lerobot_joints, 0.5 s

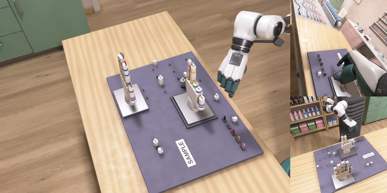R joints 14 41 105 59 -77 -19, 492 -352 1020, 6 5 -100, 85 53 7, 14, tips 15 27 125, 15 67 126, 6 43 74, -10 40 66, -21 39 59. Torso joints 451. Base. Camera 1010 107 1783, -25 -60 -76, -87 49 -9
{"j1.pos": 14.4, "j2.pos": 41.4, "j3.pos": 105.3, "j4.pos": 59.3, "j5.pos": -76.8, "j6.pos": -19.0, "grip.pos": 14, "thumb_x.pos": 15.3, "thumb_y.pos": 26.6, "thumb_z.pos": 124.5, "index_x.pos": 15.3, "index_y.pos": 67.5, "index_z.pos": 125.7, "middle_x.pos": 6.5, "middle_y.pos": 43.3, "middle_z.pos": 74.1, "ring_x.pos": -9.8, "ring_y.pos": 40.0, "ring_z.pos": 65.9, "little_x.pos": -21.1, "little_y.pos": 39.0, "little_z.pos": 59.4, "t1.pos": 450.7, "forward.pos": 0.0, "left.pos": 0.0, "turn_left.pos": 0.0}

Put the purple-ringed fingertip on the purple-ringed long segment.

{"j1.pos": 19.3, "j2.pos": 34.5, "j3.pos": 93.6, "j4.pos": 64.7, "j5.pos": -86.3, "j6.pos": -46.8, "grip.pos": 14, "thumb_x.pos": 15.5, "thumb_y.pos": 26.7, "thumb_z.pos": 124.5, "index_x.pos": 15.2, "index_y.pos": 67.7, "index_z.pos": 125.7, "middle_x.pos": 6.4, "middle_y.pos": 43.9, "middle_z.pos": 73.3, "ring_x.pos": -9.8, "ring_y.pos": 39.9, "ring_z.pos": 65.8, "little_x.pos": -20.9, "little_y.pos": 38.9, "little_z.pos": 59.4, "t1.pos": 450.7, "forward.pos": -0.1, "left.pos": 0.0, "turn_left.pos": 0.0}
